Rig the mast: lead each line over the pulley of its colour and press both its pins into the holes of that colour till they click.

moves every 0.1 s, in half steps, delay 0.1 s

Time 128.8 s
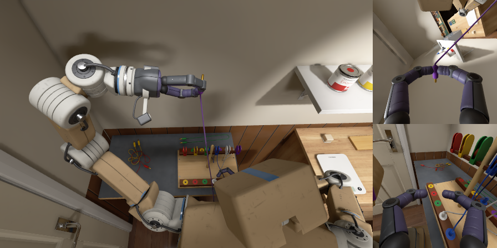C556 R528715316409530529530500595027t500478630i500521631e649697304 L504575318598517502484585549004t500512629i500491629e426617305

hold
hold
hold
hold
hold
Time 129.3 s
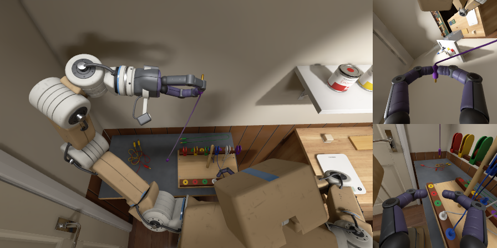C556 R528715316409530529530500595027t500478630i500521631e649697304 L504575319598517502484585549004t500512629i500491629e426617305

hold
hold
hold
hold
hold
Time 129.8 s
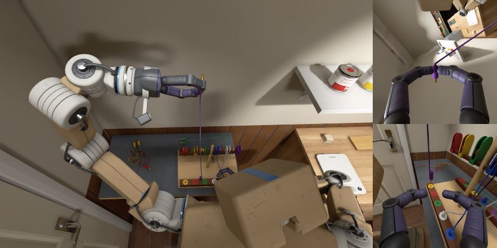C556 R528715316409530529530500595027t500478630i500521631e649697304 L504575319598517502484585549004t500512629i500491629e426617305

hold
hold
hold
hold
hold
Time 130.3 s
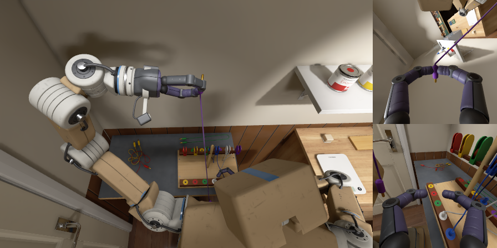C556 R528715316409530529530500595027t500478630i500521631e649697304 L504575319598517502484585549004t500512629i500491629e426617305

hold
hold
hold
hold
hold
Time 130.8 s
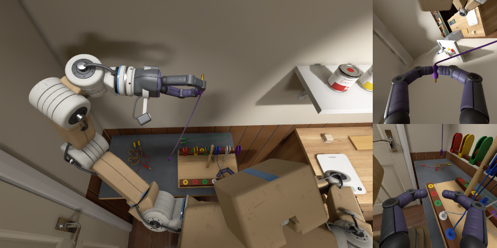C556 R528715316409530529530500595027t500478630i500521631e649697304 L504575319598517502484585549004t500512629i500491629e426617305

hold
hold
R482498497
R461500495
R444502495
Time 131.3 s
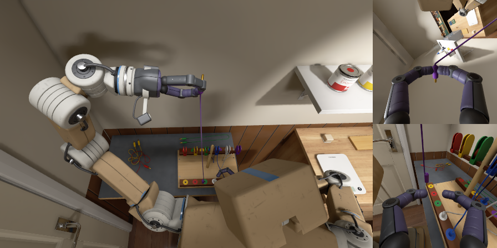C556 R524716316409530529530500595027t500478630i500521631e645698306 L504575318598517502484585549004t500512629i500491629e426617305

R437502497e435516524
R435500496499500502500e431514522
R438502495e433512517
R448502495
R463500496 L504496495
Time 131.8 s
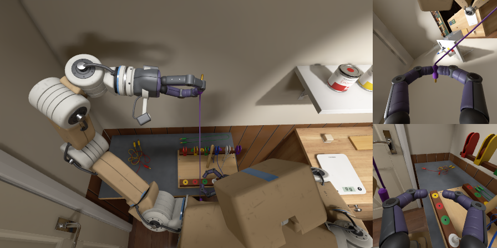C556 R509717315409529528530500595027t500478630i500521631e628702310 L504575319598517502484585549004t500512629i500491629e426617305

R482498497
hold
R501496496
hold
hold
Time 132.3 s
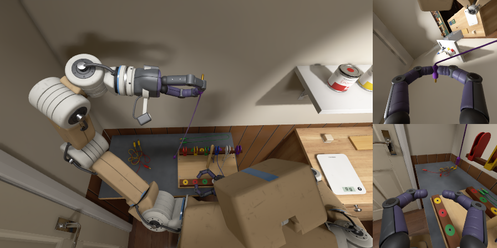C556 R505717315409529528530500595027t500478630i500521631e625703310 L504575318598517502484585549004t500512629i500491629e426617305

hold
hold
hold
hold
hold
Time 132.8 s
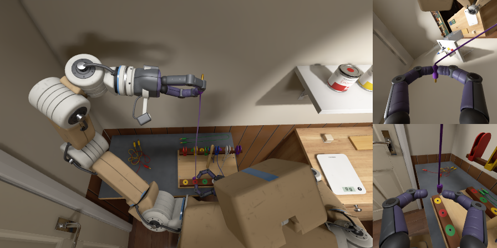C556 R505717315409529528530500595027t500478630i500521631e625703310 L504575318598517502484585549004t500512629i500491629e426617305

hold
hold
hold
hold
hold
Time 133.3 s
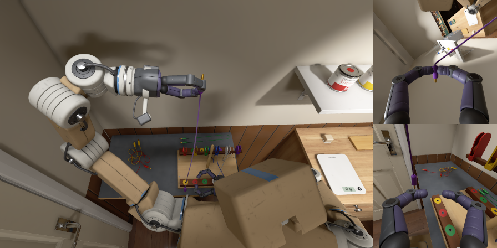C556 R505717315409529528530500595027t500478630i500521631e625703310 L504575318598517502484585549004t500512629i500491629e426617305

hold
hold
hold
hold
hold
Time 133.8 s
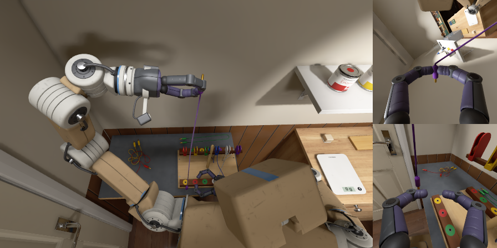C556 R505717315409529528530500595027t500478630i500521631e625703310 L504575318598517502484585549004t500512629i500491629e426617305

hold
hold
hold
hold
hold
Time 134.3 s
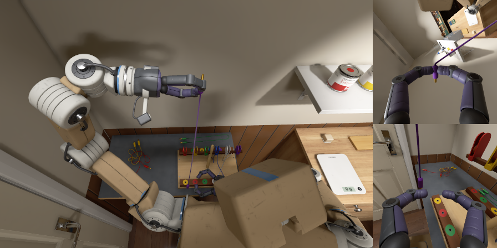C556 R505717315409529528530500595027t500478630i500521631e625703310 L504575318598517502484585549004t500512629i500491629e426617305

hold
hold
hold
hold
hold
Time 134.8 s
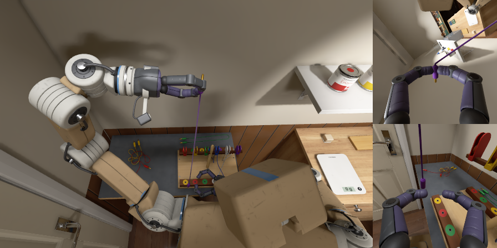C556 R505717315409529528530500595027t500478630i500521631e625703310 L504575318598517502484585549004t500512629i500491629e426617305

hold
hold
hold
hold
hold
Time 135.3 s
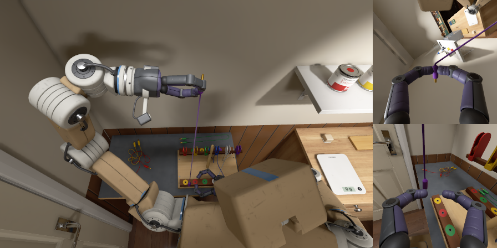C556 R505717315409529528530500595027t500478630i500521631e625703310 L504575318598517502484585549004t500512629i500491629e426617305

hold
hold
hold
hold
hold
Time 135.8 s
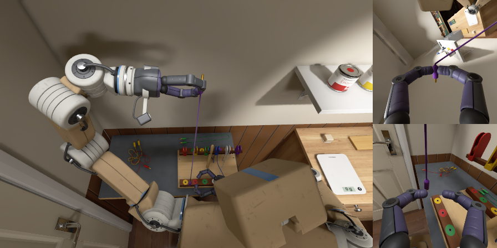C556 R505717315409529528530500595027t500478630i500521631e625703310 L504575318598517502484585549004t500512629i500491629e426617305

hold
hold
hold
hold
hold
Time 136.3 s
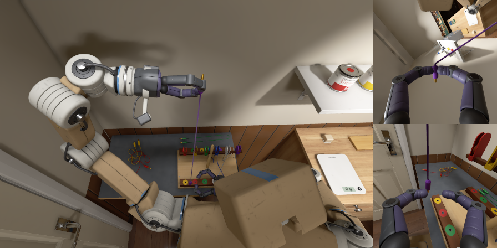C556 R505717315409529528530500595027t500478630i500521631e625703310 L504575318598517502484585549004t500512629i500491629e426617305

hold
hold
hold
hold
hold
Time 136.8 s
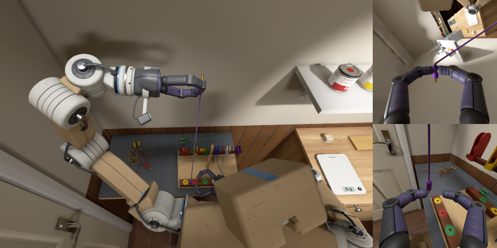C556 R505717315409529528530500595027t500478630i500521631e625703310 L504575318598517502484585549004t500512629i500491629e426617305

hold
hold
hold
hold
hold
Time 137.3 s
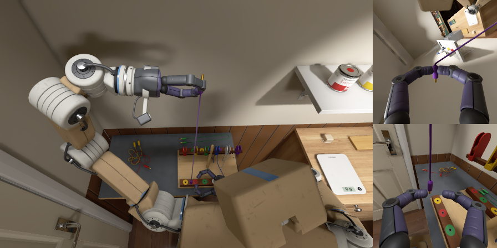C556 R505717315409529528530500595027t500478630i500521631e625703310 L504575318598517502484585549004t500512629i500491629e426617305

hold
R487498495
R472498493
R469496496
R476496501
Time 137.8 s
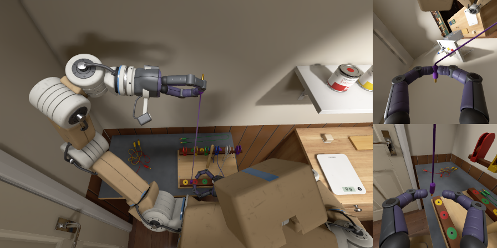C556 R501717314409529528530500595027t500478630i500521631e621704311 L504575318598517502484585549004t500512629i500491629e426617305

R487496501502498501500 Li500527478
hold
hold
hold
hold
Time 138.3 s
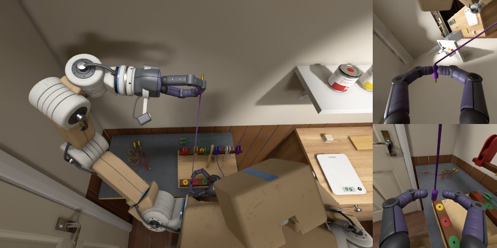C556 R499716315408529528529500596027t500478630i500521631e619704311 L504575318598517502484585549004t500512629i500491629e426617305

hold
hold
R503498497
hold
hold
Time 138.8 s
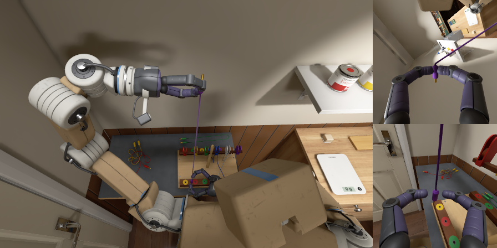C556 R499717315408529528529500596027t500478630i500521631e619704311 L504575318598517502484585549004t500512629i500491629e426617305

hold
R502498501t500504500i500495499
R503498503
Ri500495500
R504498500t500503500i500495500
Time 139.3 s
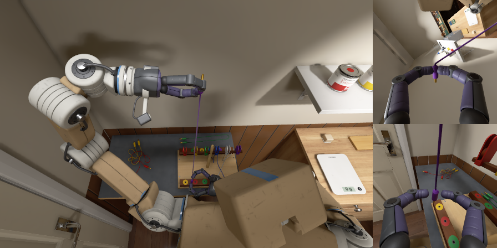C556 R499717316408529528529500596019t500482630i500518630e619703311 L504575318598517502484585549004t500512629i500491629e426617305

Ri500495500
Rt500503500i500495500
Rt500503500i500495500
Rt500504500i500495500
Rt500499500i500499500
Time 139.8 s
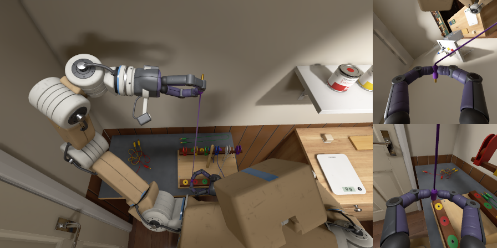C556 R499717316408529528529500596009t500485630i500511631e620703311 L504575318598517502484585549004t500512629i500491629e426617305

Rt500506495i500489492
Rt500514490i500479483
Rt500518487i500474478
Ri500475481
Rt500517489i500474481
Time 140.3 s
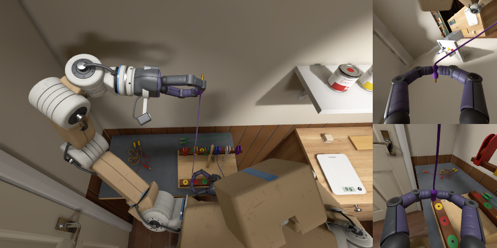C556 R499717316408529528529500596005t500488628i500509628e620703311 L504575318598517502484585549004t500512629i500491629e426617305

hold
L505500498
L515512500500496500500
R505498498 L528526505501490498500
R522500500501502498500e516494502 L546538509501486498500e487538527
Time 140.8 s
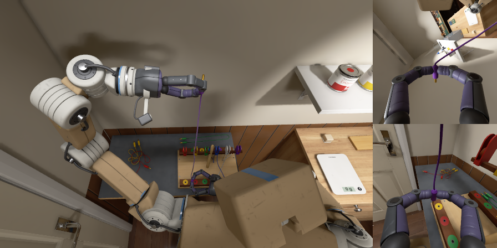C556 R499717316408529528529500596005t500488628i500509629e620703311 L506577319598517504483585549004t500512629i500491629e425620308

R540504503501504498500e535494499 L559544513501482498500
R558506506500504500500 L572542513501480498500
R569508510500504500500 L578538516501480496500
R574510510501504498500 L581532517501480496500
R574510510501506498500 L581530519501480496500
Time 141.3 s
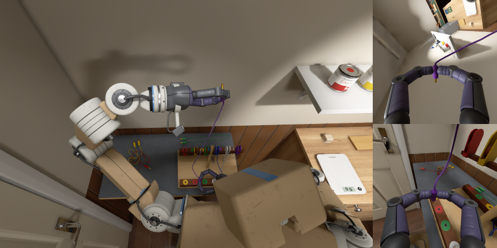C556 R512719318410530531532499595005t500488628i500509629e634703308 L522588324597515521477585547004t500512629i500491629e427624314

R572510509e570488476 L581528519501480496500
R571510511501504498500e569484473 L579528518501480496500
R571510511501504498500e566482468 L581526519501480496500
R572508509501506498500e566482464 L581526519501480496500
R572510509e565480461 L577526518501480496500
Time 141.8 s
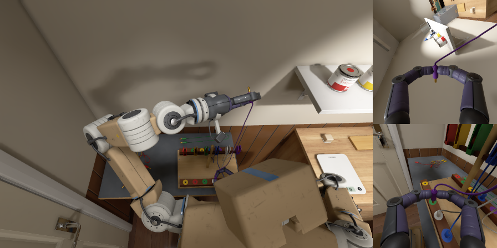C556 R531722321412531535536498593005t500488628i500509629e652699300 L543596331592511538472586543004t500512629i500491629e440617319

R571510511500504500500e561478460 L567524516501482496500
R571512511500506500500e559478454 L551518512501486498500
R567516509501506498500e551480453 L534512507501490498500
R558530506e541488456 L516504502
R545542505e527498463
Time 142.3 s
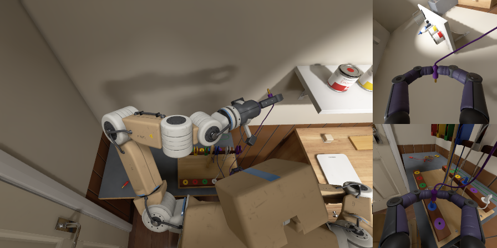C556 R550727324413532539540498592005t500488628i500509629e666695288 L557601335587509549469586540004t500512629i500491629e451612320

R528544505e512506475
R512534503e501510487
R501520498e497508497
Re497504501
hold
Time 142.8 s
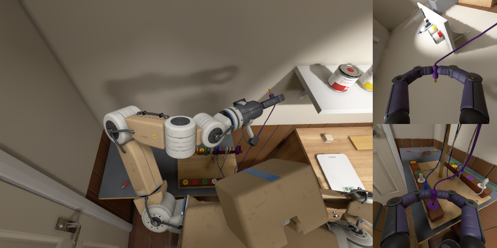C556 R554735325413532539540498592005t500488628i500509629e667696284 L557601335587509549469586540004t500512629i500491629e451612320

hold
hold
hold
R498496499 L496498499
L494498498
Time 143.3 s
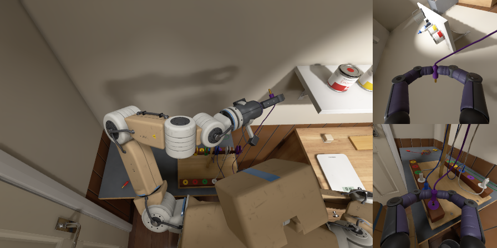C556 R554735325413532539540498592005t500488628i500509629e667696285 L557601335587509549469586540004t500512629i500491629e451612320

R496498499
hold
hold
hold
hold
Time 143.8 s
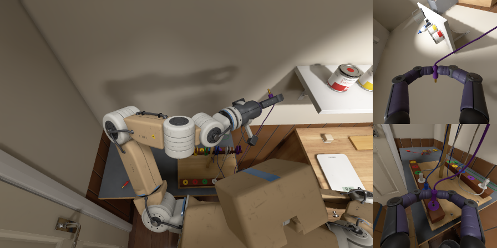C556 R554735325413532539540498592005t500488628i500509629e667697285 L557601335587509549469586540004t500512629i500491629e450612320

hold
hold
hold
hold
hold
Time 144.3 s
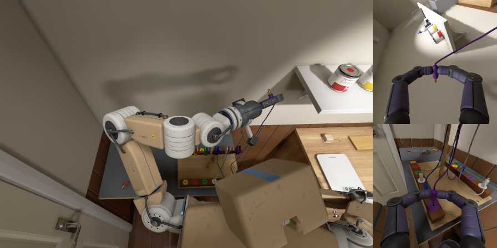C556 R554735325414532539540498592005t500488628i500509629e667697285 L557601335587509549469586540004t500512629i500491629e450612320

hold
hold
hold
R500502500
R500508500
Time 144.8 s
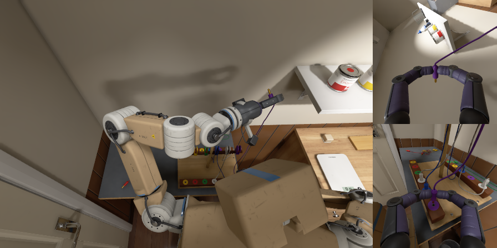C556 R554735325414532539540498592005t500488628i500509629e667697285 L557601335587509549469586540004t500512629i500491629e450612320

R498512499
R499512497
R499510497
R500510496
R500510496
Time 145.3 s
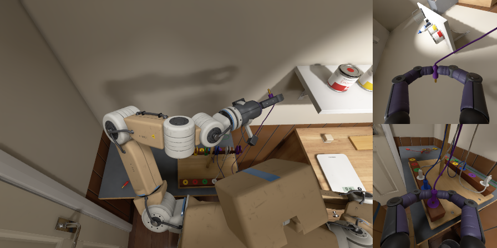C556 R554738325413532539540498592005t500488628i500509629e666698284 L557601335587509549469586540004t500512629i500491629e450612320

R501512498
R501514498
R499514497
R499518497501502498500
R501522498
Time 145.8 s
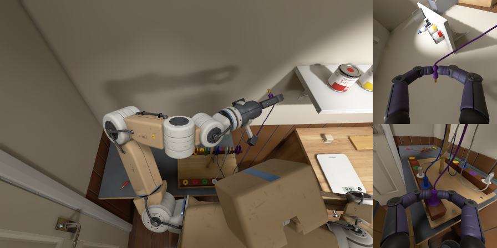C556 R554740325413531539540498592005t500488628i500509629e666700284 L557601335587509549469586540004t500512629i500491629e450612320

R501522496
R501518498
hold
hold
R501510498
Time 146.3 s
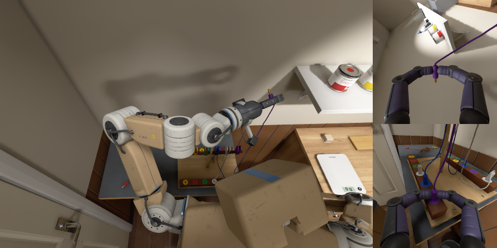C556 R554742325414531540541497591005t500488628i500509629e665700283 L557601335587509549469586540004t500512629i500491629e450612320

R501504498
R501502498
R499502497500500500500
hold
hold
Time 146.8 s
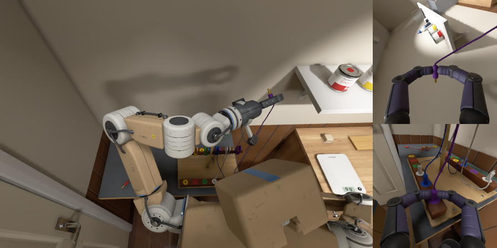C556 R554741325414532540541497591005t500488628i500509629e665700283 L557601335587509549469586540004t500512629i500491629e450612320

hold
hold
hold
hold
R501500498t500512493i500480487 L497498518
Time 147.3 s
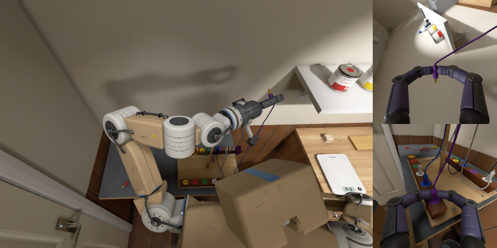C556 R554741325414531540541497591005t500488628i500509629e665700283 L557601335587509549469586540004t500512629i500491629e450612320

R500496500t500504498i500493497 L496500542
Rt500499500i500501500 L498502566
R498496499t500497500i500503500 L496504580
Rt500495500i500506500 L495506588
R499494497t500490500i500512500 L494508590e495538528
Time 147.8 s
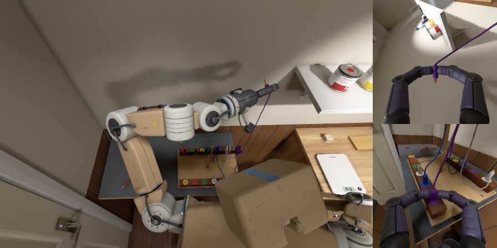C556 R554741325414532540541497591010t500485629i500511630e666700283 L557602350587509549468586539004t500512629i500491629e449620328

R509484493t500491501i500510501 L495512588
R520468487t500497501i500506501 L495518588
R533450483 L496522587
R536438480500498500500e540448479 L497526585
R536428480500496500500t500501500e538440481 L497530585
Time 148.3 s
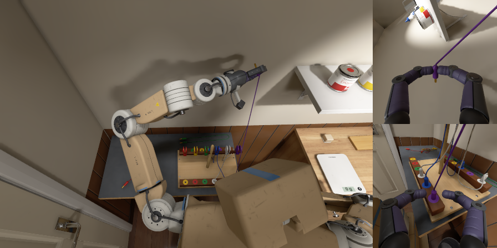C556 R559734323414532540541497591028t500477630i500521631e672693279 L556607374587509549468586540004t500512629i500491629e449630334

R523428481499494502500e529444486 L495536578
R486438481499494502500 L495556556498500499500
R448454484499492502500 L496582533492502499500
R423472489499492502500 L494604509475506497500
R414482490500494504500 L493618495457510494500e479560509
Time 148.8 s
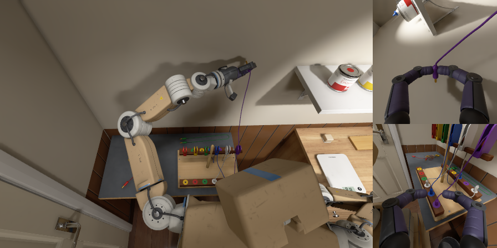C556 R557719319412531535536498593027t500478630i500521631e671688285 L555623389587511547469588536004t500512629i500491629e448643339

R412488489499494502500 L494622489444512491500
R416488488499494502500 L495622485435512485500
R420488490499494502500 L495622485428510482500
R430490492499496502500e434512552 L493618484426508481500
R443490492500496500500 L492616482423508482500
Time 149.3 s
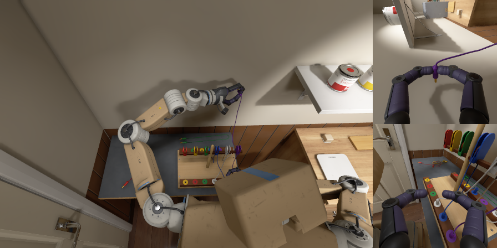C556 R533716316409530529531500595027t500478630i500521631e654695301 L554658386594522527484596479004t500512629i500491629e443662340

R464494494 L489610479425506483500
R483496495 L487608478424504485500
L485608473422502484500e490568483
L482612469422502486500
L478614468423500489500
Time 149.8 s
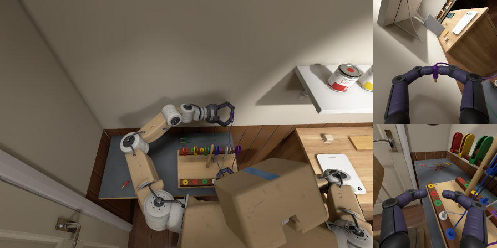C556 R528715316409530529530500595027t500478630i500521631e649696304 L551685380597520511494567426004t500512629i500491629e440681335

L477614465426498490500
R501498498 L480616464428498493500
L486616464435498496500
L492614467444496499500
L496602473465496501500
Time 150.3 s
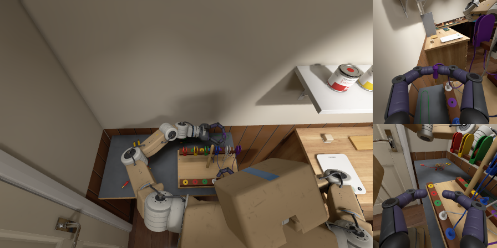C556 R528715316409530529530500595027t500478630i500521631e649696304 L546716372599517500499509400004t500512629i500491629e439698327

L497582481484498502500t500482488i500527479
L500562489
R501498498 L500542494e511506504
L501522496e507500505
hold
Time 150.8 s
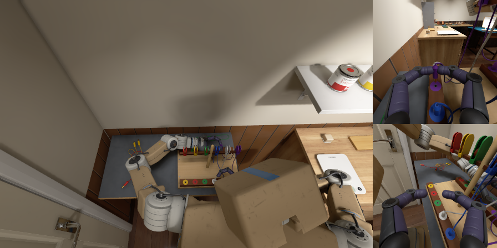C556 R528715316409530529530500595027t500478630i500521631e649696304 L545734369598517499500497400004t500511629i500491629e441702325

hold
hold
hold
hold
R503498497 L503496499
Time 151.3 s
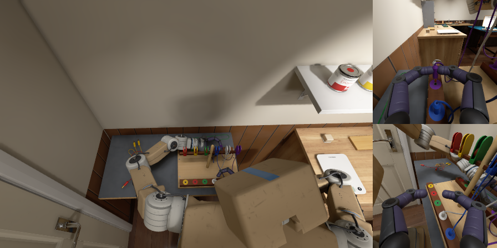C556 R528715316409530529530500595027t500478630i500521631e649696304 L545734369598518500500498400004t500511629i500491629e441702325

hold
hold
hold
hold
hold
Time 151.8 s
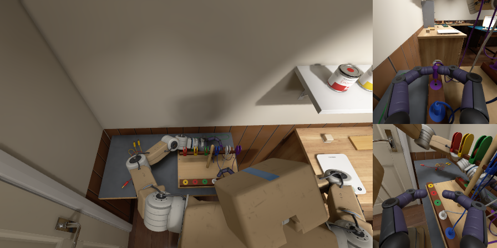C556 R528715316409530529530500595027t500478630i500521631e649696304 L545734369598518500500498400004t500511629i500491629e441702325

L501502496
L501508496
L501510496
L501506498
L501504498
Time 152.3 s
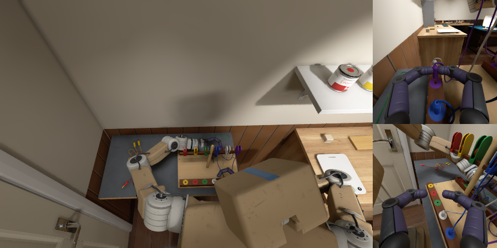C556 R528715316409530529530500595027t500478630i500521631e649696304 L545736369598518500500498400004t500511629i500491629e442703325

L501504498
L497504497
L494502498
L493500497
L494502498
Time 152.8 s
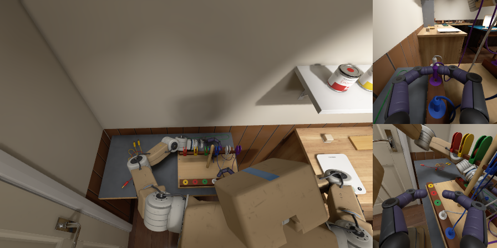C556 R528715316409530529530500595027t500478630i500521631e649696304 L545737369598518500500498400004t500511629i500491630e442704325

L496506499
L499508497
L499512497
L499514497
L499516497
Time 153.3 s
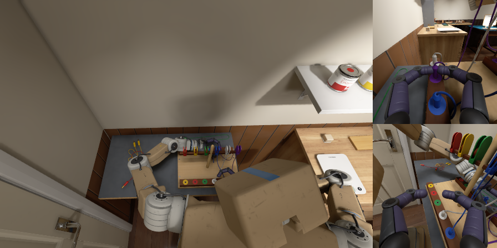C556 R528715316409530529530500595027t500478630i500521631e649696304 L544739369599517500500498400004t500511629i500490630e443704325

L499518497
L499516497
L499516497
L499516497
hold
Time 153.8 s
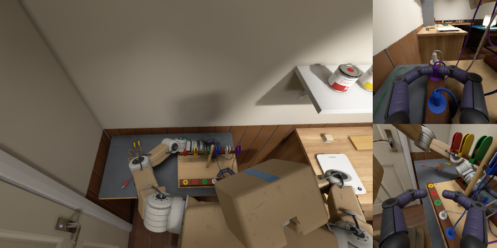C556 R528715316409530529530500595027t500478630i500521631e649696304 L544741369599517500500499400004t500511629i500491630e444705325

L499508497
L499502497
hold
hold
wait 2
L501498498t500484490i500525481
